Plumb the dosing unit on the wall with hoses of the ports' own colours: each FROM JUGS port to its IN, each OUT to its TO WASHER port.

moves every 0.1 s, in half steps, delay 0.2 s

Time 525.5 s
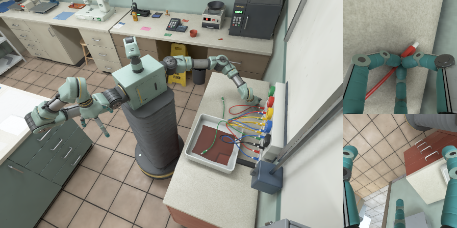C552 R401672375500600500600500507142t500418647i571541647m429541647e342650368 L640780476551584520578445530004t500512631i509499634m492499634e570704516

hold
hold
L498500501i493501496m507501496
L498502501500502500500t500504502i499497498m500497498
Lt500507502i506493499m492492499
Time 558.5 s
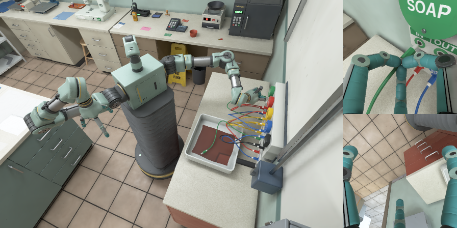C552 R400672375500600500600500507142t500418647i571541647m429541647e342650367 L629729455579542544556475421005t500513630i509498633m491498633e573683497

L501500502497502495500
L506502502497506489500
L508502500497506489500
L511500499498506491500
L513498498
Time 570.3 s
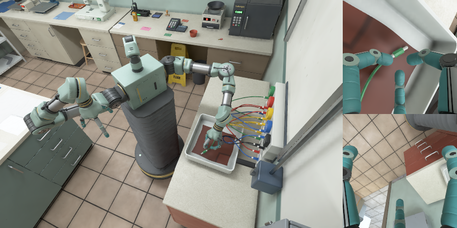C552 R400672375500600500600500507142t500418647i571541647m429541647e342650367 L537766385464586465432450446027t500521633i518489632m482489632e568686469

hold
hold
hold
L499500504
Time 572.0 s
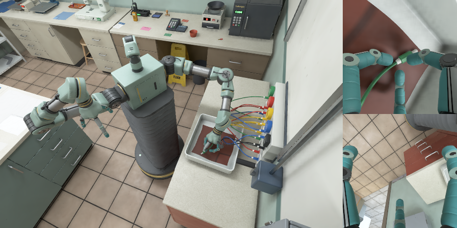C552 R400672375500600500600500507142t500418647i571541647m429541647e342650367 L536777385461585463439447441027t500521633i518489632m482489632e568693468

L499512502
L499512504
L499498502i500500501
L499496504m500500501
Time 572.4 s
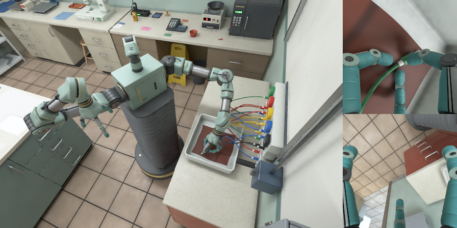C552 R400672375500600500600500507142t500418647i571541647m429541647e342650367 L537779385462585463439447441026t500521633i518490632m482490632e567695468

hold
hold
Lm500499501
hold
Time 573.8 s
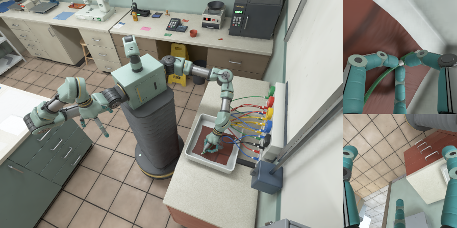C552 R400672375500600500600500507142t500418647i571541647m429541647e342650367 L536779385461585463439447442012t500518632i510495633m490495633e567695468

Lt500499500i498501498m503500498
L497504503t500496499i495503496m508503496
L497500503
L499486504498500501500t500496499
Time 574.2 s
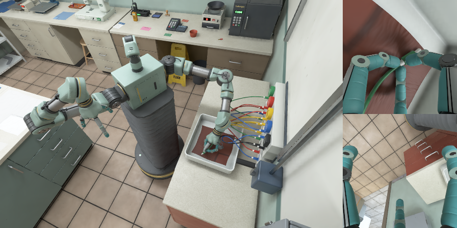C552 R400672375500600500600500507142t500418647i571541647m429541647e342650367 L537779385461584463439447442011t500519632i508496634m489496633e567695468

L499470502494500505500i494502496
L499448502485500514500t500498500
L499430502476500524500t500498500i493502496m507502496
L501430504473500529500t500498499i492502495m508502495
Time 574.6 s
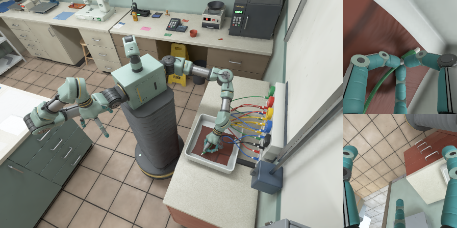C552 R400672375500600500600500507142t500418647i571541647m429541647e342650367 L536778385461584462439446442007t500516631i509497633m491497633e568695469

L503440505473500528500t500497499i491503495m509503495
L503460505i490503494m510503494
Lt500499500i492502495m508502495
Li491502495m509501495
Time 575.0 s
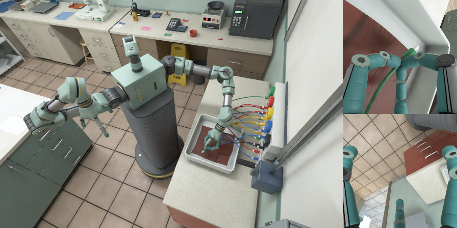C552 R400672375500600500600500507142t500418647i571541647m429541647e342650367 L536768385450572452448431450005t500513630i509498633m491498633e570698478

Lt500499500i490502494m510502494
Lt500498499i489503493m511503493
L500492506499504496500
L502482509497508489500
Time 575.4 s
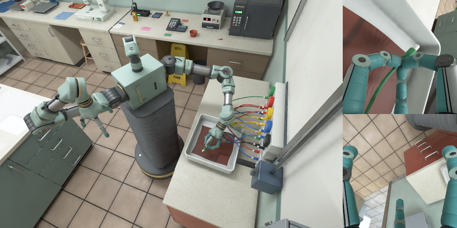C552 R400672375500600500600500507142t500418647i571541647m429541647e342650367 L536766385448569449450427453004t500512630i508499633m491499633e570700481

L504468516492518477500t500498500
L506452521489528466500
L509436528486542450500
L509424532484554439500i488503493
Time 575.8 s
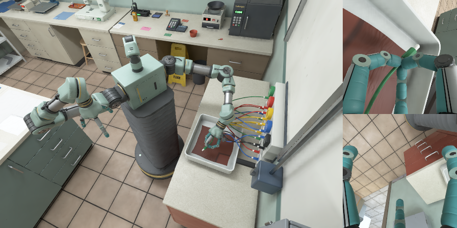C552 R400672375500600500600500507142t500418647i571541647m429541647e342650367 L536764386449570450445429456003t500511629i509499633m491499633e571698481

L509416534483564430500
L510414536486572427500m512503493
L511416534488576426500
L511416534492578427500
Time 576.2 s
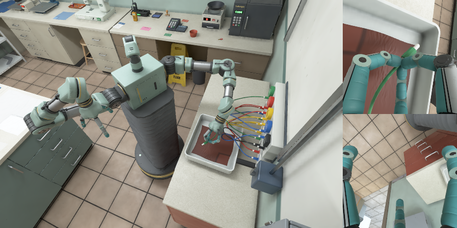C552 R400672375500600500600500507142t500418647i571541647m429541647e342650367 L538753390460580456417448479003t500511630i508499634m491499634e572687483

L513420535498580429500t500500501i491502495m509501495
L515422536501582432500
L520430537507586433500
L527436541512588437500t500499500i490502494m510502494
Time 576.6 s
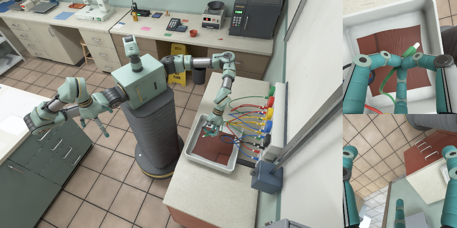C552 R400672375500600500600500507142t500418647i571541647m429541647e342650367 L541741396478591465403485521003t500511630i508499634m492499634e571674484

L535446546517588441500
L544452548523588444500
L549460552528588446500
L553464553532588449500
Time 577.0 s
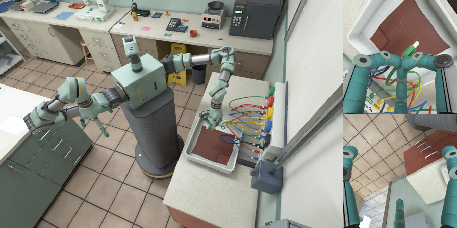C552 R400672375500600500600500507142t500418647i571541647m429541647e342650367 L545730402498597475424515564003t500511631i508499634m491499634e569665483

L555466554537588451500
L556466552541588454500
L555466554548588458500
L553466553551586461500t500498499i488503492m512503492
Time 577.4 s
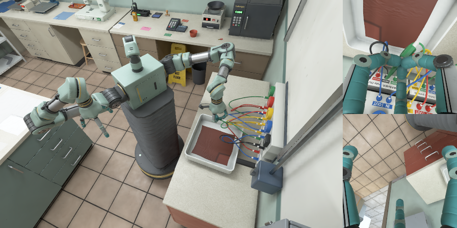C552 R400672375500600500600500507142t500418647i571541647m429541647e342650367 L554725410518598487469518593003t500511631i508499635m491499635e568659484

L555468554556586464500i489502493m511502493
L555470554560584467500i488503492
L557474554565582471500t500499500i489502494
L557480554569578472500t500498499i488503492
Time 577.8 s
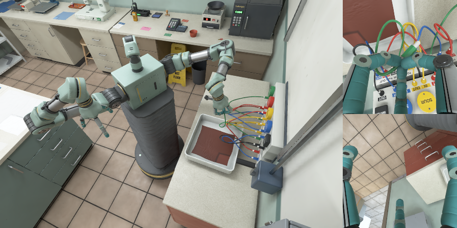C552 R400672375500600500600500507142t500418647i571541647m429541647e342650367 L563719419537593500518493598002t500510630i508499635m492499634e566656484

L556486556574576476500i487504492m513503492
L556492558577572479500t500497498i486504490m514504490
L558498559580570484500t500496497i485505489m515505489
L560502559583566487500t500495497i484505488m516505488
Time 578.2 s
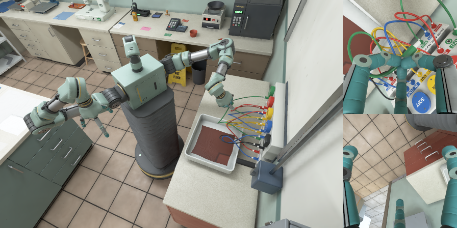C552 R400672375500600500600500507142t500418647i571541647m429541647e342650367 L573716428553584513554455571002t500510630i508499635m492499635e566655485

L560504559586562490500
L559504561590558491500
L557504561593554494500
L558506559595550497500t500496498i485505489m515504489
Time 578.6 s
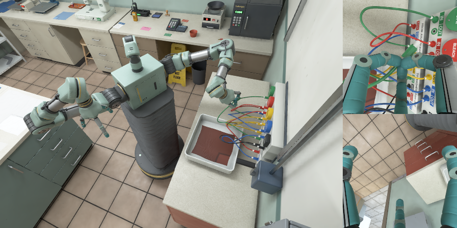C552 R400672375500600500600500507142t500418647i571541647m429541647e342650367 L583716437567570525567429520002t500510630i508499635m492500634e567657486

L561508553598546500500t500497498i486504490m514504490e504514495
L563514548598540501500t500496498e503518488
L571522535593534504500t500497498e505528483
L577532522584528504500t500496498e511552482
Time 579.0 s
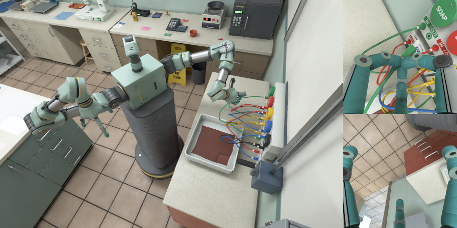C552 R400672375500600500600500507142t500418647i571541647m429541647e342650367 L593717447577552536563432463002t500510630i508499635m492500634e568659487

L583540508568522503500t500497499i487504492m513503492e517574491
L587546496551516503500t500497498i486504490m514504490e517582492
L582546489532510503500t500496497i485505489m515504489
L577540485t500495497i484506488m516505488
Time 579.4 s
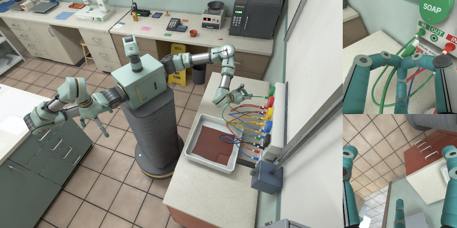C552 R400672375500600500600500507142t500418647i571541647m429541647e342650367 L605721451583534544555461426002t500510631i508499635m492500635e569665485

L563530485506502500500
L550520487
L534512491i485505489m516504489
L523506492
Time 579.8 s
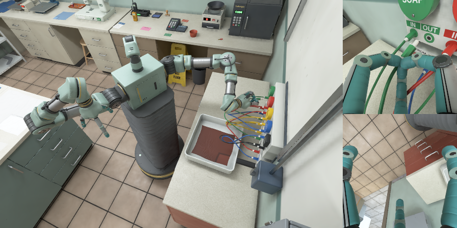C552 R401672375500600500600500507142t500418647i571541647m429541647e342650367 L617727449584529545552473419001t500510631i508499635m492500635e571678485

L514502496i484506488m517505488
Lt500495497
hold
hold
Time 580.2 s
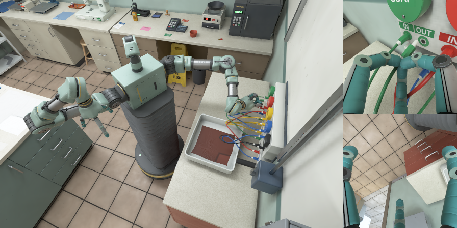C552 R400672375500600500600500507142t500418647i571541647m429541647e342650367 L623730447585528545552473419001t500510631i508499635m492500635e572682484

hold
L499496502503502505500
L502496501505502512500
L504494501510504522500
L504494499513506527500
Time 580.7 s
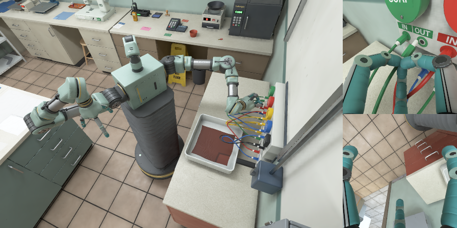C552 R400672375500600500600500507142t500418647i571541647m429541647e342650367 L623730447585529545552473419001t500509631i508499635m492500635e572683484

L504494499513506527500
L502494499512506524500
L502496501
hold
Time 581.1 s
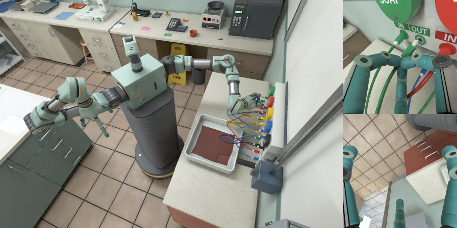C552 R400672375500600500600500507142t500418647i571541647m429541647e342650367 L624729446582537544552485416001t500509631i508499635m492500635e572682486

hold
Lt500496497i485505489m515504489
Lt500497498i487504491m514503491
hold
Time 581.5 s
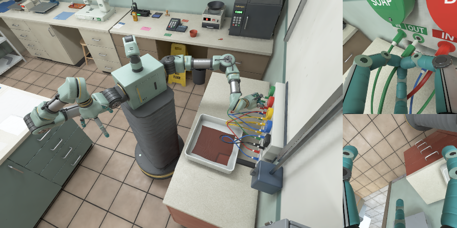C552 R400672375500600500600500507142t500418647i571541647m429541647e342650367 L624729446580541544552491415001t500509631i508499635m492500635e572681486

L501498502
L504498501
L508498500
L511496499
L511496497i486505490m514504490
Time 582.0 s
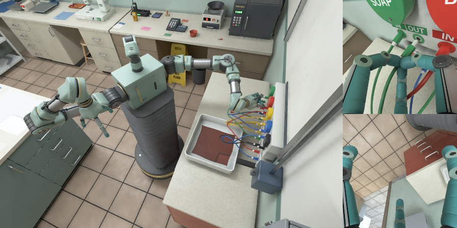C552 R400672375500600500600500507142t500418647i571541647m429541647e342650367 L625729446580541544552491415001t500510631i508499635m492500635e572682486

L514496496i487504491m514504491
L514498496i486505490
L511498497t500496497i485505489m515504489
L509498498t500495497i484506488m516505488
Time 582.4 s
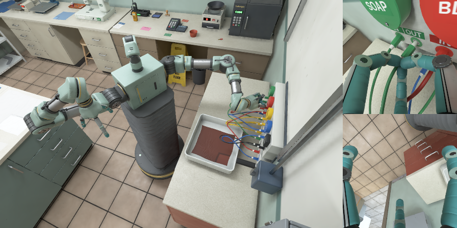C552 R400672375500600500600500507142t500418647i571541647m429541647e342650367 L626729445580541544552491415001t500510631i508499635m492499635e572682486

Lm517506488
L508500500
hold
hold
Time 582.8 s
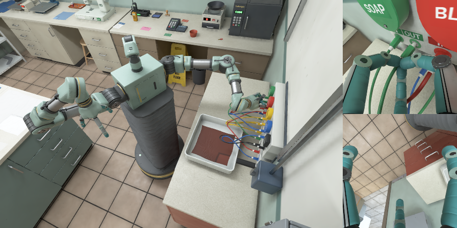C552 R400672375500600500600500507142t500418647i571541647m429541647e342650367 L627729445580541544552491415001t500509631i508498635m491499635e572683485

Li483507487
hold
hold
L508496500499508498500
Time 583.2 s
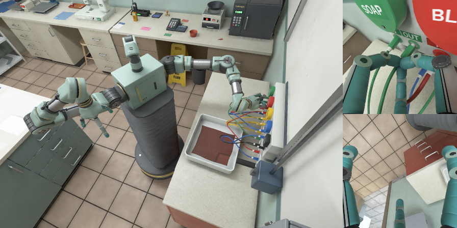C552 R400672375500600500600500507142t500418647i571541647m429541647e342650367 L628729445580541544552491415001t500509631i508498635m492499635e572683485

L513498498498516493500
L520496495496524491500
L524498495495526488500
L531498494496522491500t500496497
L533500493496516493500m518508487
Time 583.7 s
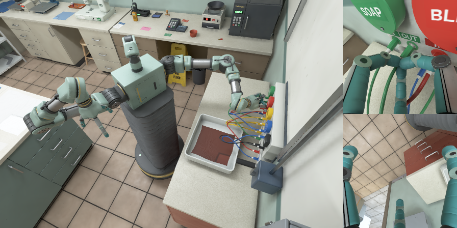C552 R400672375501600500600499508142t500418647i571541647m429541647e342650367 L628729444583539539546490412001t500508630i507497635m491498635e572683488

L533498493
L527498493499504496500
hold
hold
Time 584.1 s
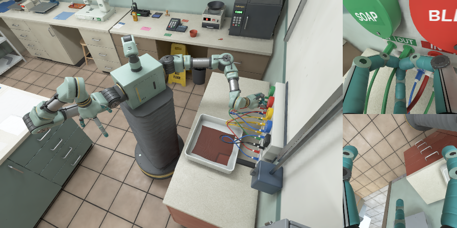C552 R399672375501600500600499508142t500418647i571541647m429541647e342650366 L630729443588537530537487408001t500507630i507496635m490496635e572684492

hold
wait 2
L506504500500500500500
hold
hold
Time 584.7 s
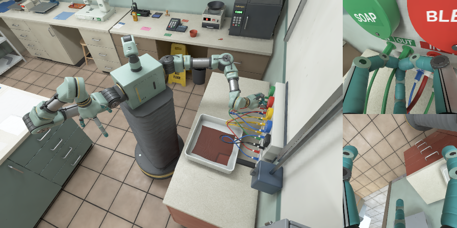C552 R399671375501600500600499507142t500418647i571541647m429541647e342650366 L630729443588536529536487408002t500506629i506494635m490495635e573685491

hold
hold
L499502502
L493502504
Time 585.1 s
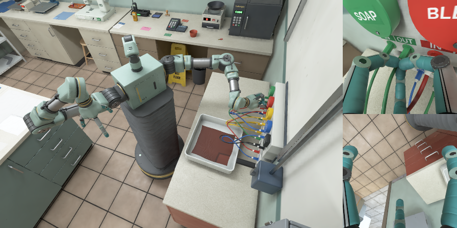C552 R400672375500600500600500507142t500418647i571541647m429541647e342650366 L630729443588537530537487408001t500507630i507496635m491496635e573684492

L490502505
hold
Li483508487
hold
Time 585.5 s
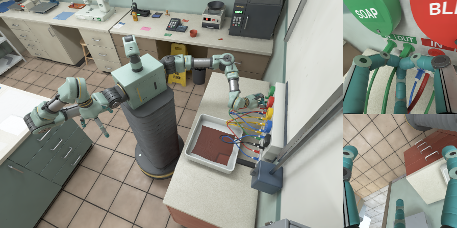C552 R401672375500600500600500507142t500418647i571541647m429541647e342650366 L629729444588536530536487408001t500508630i508497635m492498635e573684492

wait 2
Lt500497497i485505488m515505488
Lt500503499i495500493m505499493
Lt500509502i506493497m494493497
Lt500511502i510491498m490491498
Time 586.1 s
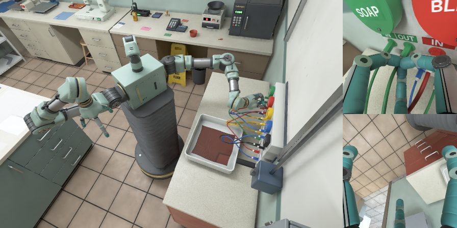C552 R400672375500600500600500507142t500418647i571541647m429541647e342650367 L629730444588537530536487408001t500509631i508499635m492499635e573684493

Lt500511503i511490499m490489499
Lt500509502i507495500m491491500
L498500499t500507502
L499500498t500504501i500500501m496497500
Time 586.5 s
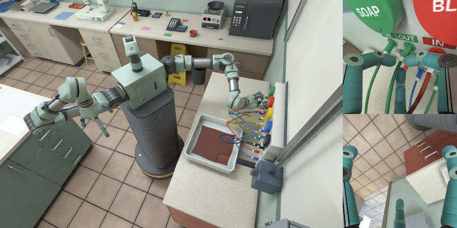C552 R400672375500600500600500507142t500418647i571541647m429541647e342650367 L629730444588537530536487408021t500519632i516491632m484492632e573684493

Lm498499500
L501500498i499501500
Lt500502501m501501501
L502500499t500501501
L501500498m502502501
L499498498m502503500
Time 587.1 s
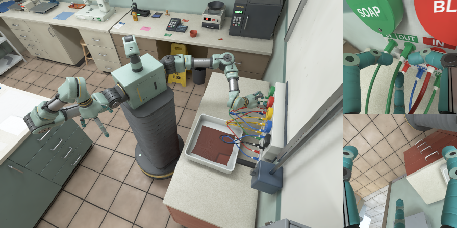C552 R400672375500600500600500507142t500418647i571541647m429541647e342650367 L629729444588537529536486408030t500523633i518490633m479486632e573684493

L493494496t500501501m502503500
L485488494m502502499
L473478492m502502499
L463468491t500501500
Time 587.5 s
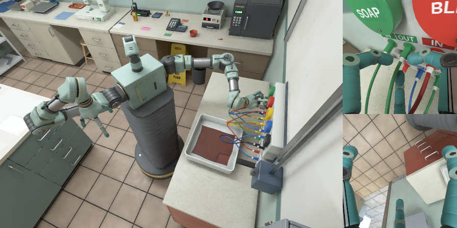C552 R400672375500600500600500507142t500418647i571541647m429541647e342650367 L629729444588537529536486408028t500522633i518490633m481489633e573684493

L452456494t500499500m501501500
L442446498t500498499
L442444500
L449450502m500499500
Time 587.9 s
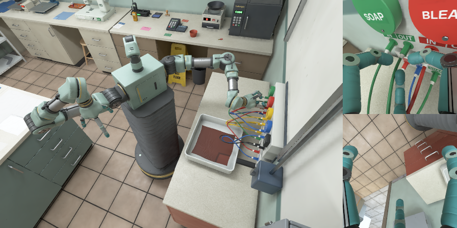C552 R401672375500600500600500507142t500418647i571541647m429541647e342650367 L624726442588537529536487408027t500523633i518490633m483490632e573682492

L466464503m499499500
hold
hold
L498496501
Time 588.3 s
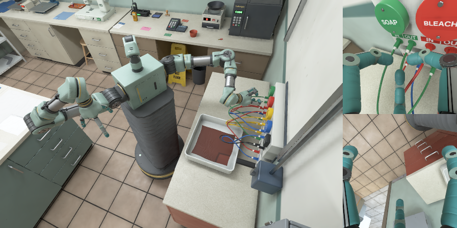C552 R400672375500600500600500507142t500418647i571541647m429541647e342650367 L616718442588537529536487408026t500521633i518490633m483490632e572677492

hold
hold
L493490504496500501500
L486484506492498500500
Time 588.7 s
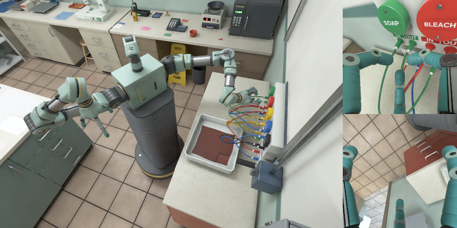C552 R401672375500600500600500507142t500418647i571541647m429541647e342650367 L615717442588536529536487408026t500521633i518490633m482489632e572676492

L479474508480494498500
L472468511466490496500
L466458511447484495500
L461454513431478494500
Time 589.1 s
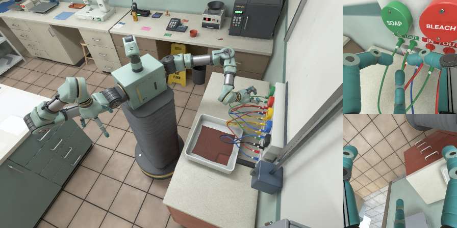C552 R400672375500600500600500507142t500418647i571541647m429541647e342650367 L613715442588538528538481409026t500521633i518490633m482489632e572674493

L461450513416472494500
L460450515407468496500
L461452513405464497500
L461454513402462499500
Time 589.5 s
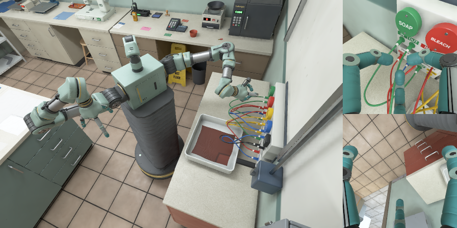C552 R400672375500600500600500507142t500418647i571541647m429541647e342650367 L608708444586545523546448428026t500521633i518490633m482489632e571667497

L463454514404458501500
L463454514403456503500
L461456513404454507500
L458460515406452508500
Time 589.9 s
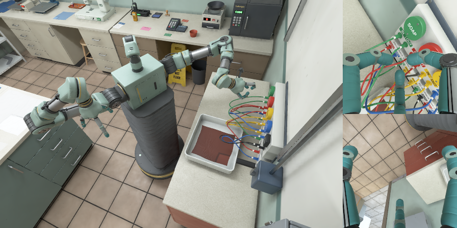C552 R400672375500600500600500507142t500418647i571541647m429541647e342650367 L601701445583554514556421475026t500521633i518490633m482489632e569661504

L456462516407450510500
L453464518411448513500
L451466517412446516500
L451470517413444518500
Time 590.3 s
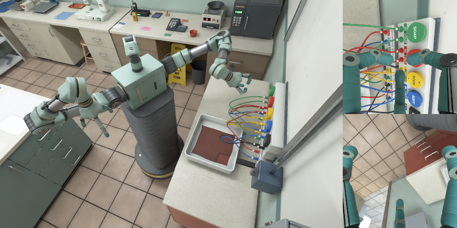C552 R400672375500600500600500507142t500418647i571541647m429541647e342650367 L595695447578562504558425532026t500521633i518490633m482489632e567657512

L451472517415442521500
L449472516416440523500
L449470516417440526500
L449470516419438528500
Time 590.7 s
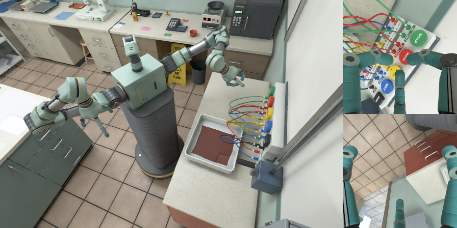C552 R400672375500600500600500507142t500418647i571541647m429541647e342650367 L587691449571570495546458578026t500521633i518490633m482489632e564653519

L449470518425440528500
L447470518431444528500
L447472516443452525500
L452472515455460520500e488492519
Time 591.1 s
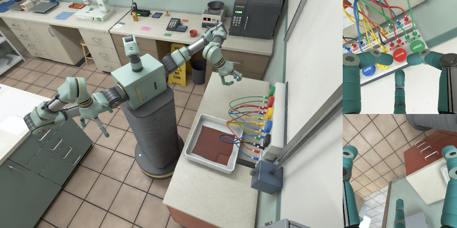C552 R400672375500600500600500507142t500418647i571541647m429541647e342650367 L579687451564576486519503598026t500521633i518490633m482489632e561651526

L461478513470472516500e493496510
L470482510483482509500e499498504
hold
L491494504
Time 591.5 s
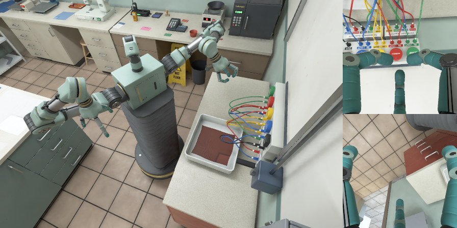C552 R400672375500600500600500507142t500418647i571541647m429541647e342650367 L571683453559578480496528596026t500521633i518490633m482489632e559650530

hold
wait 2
Lt500508500i508496500m493496500
Lt500513503i515491507m485492507
Lt500517511i517490513m484491513
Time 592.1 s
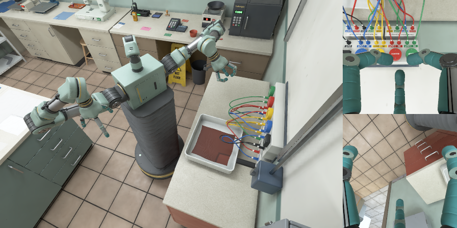C552 R400672375500600500600500507142t500418647i571541647m429541647e342650367 L570682453559578480493530595026t500521633i518490633m482489632e559649530

Lt500516513i514492512m486492512
Li508495507m492495507
hold
hold
